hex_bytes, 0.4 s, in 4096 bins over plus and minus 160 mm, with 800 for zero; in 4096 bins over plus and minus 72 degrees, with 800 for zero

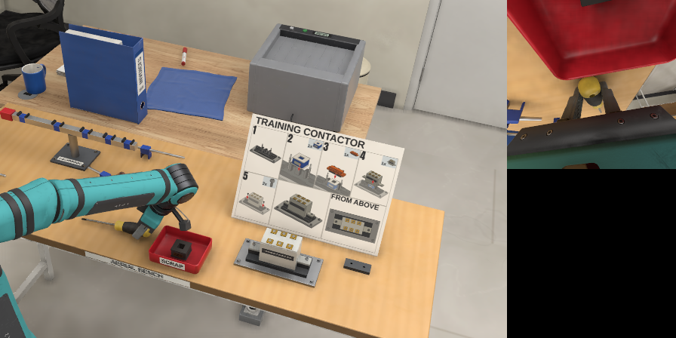R -241 1213 1217, -48 87 13, -25 0 -97, 32. Camera 1230, 4 63 78, 100 -6 0

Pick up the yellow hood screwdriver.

7167C45F97F292C7E4FD1
